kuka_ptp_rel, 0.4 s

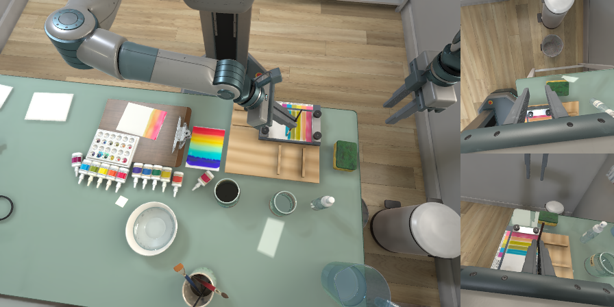R joints 96 4 -97 94 -82 37 -3, 536 281 135, -2 71 -70, 100 1 -2, 5. L joints 132 77 -122 103 -79 97 -64, 496 544 178, 0 0 -100, 100 4 0, 40. Torso joints 555. Base. Camera 863 145 770, -31 -5 -95, -12 99 -1

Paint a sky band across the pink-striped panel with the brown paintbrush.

R: PTP_REL {A1 0.72, A2 0.04, A3 0.52, A4 0.21, A5 0.50, A6 0.50, A7 0.26}
R: GRIP(0.0)
L: PTP_REL {A1 0.07, A2 0.07, A3 0.02, A4 0.10, A5 -0.01, A6 0.06, A7 0.05}
